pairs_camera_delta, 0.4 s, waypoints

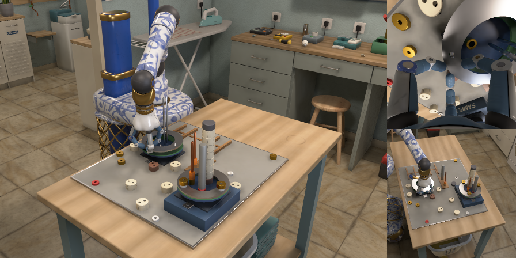R -159 70 1308, 1 88 48, 98 8 -17, 26, tips 0 -19 131, 25 14 133, -15 6 131. Base. Camera 1538, 1 -90 -45

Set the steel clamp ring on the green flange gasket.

position x=-1 y=+8 z=+5 rotation rx=+0.4 ry=+0.1 rz=-0.3 grip=-15 thumb thumb_x=+1 thumb_y=+7 thumb_z=-3 index index_x=-28 index_y=-18 index_z=-29 middle middle_x=+18 middle_y=+6 middle_z=-8 | base forward=+0 left=+0 turn_left=+0.0
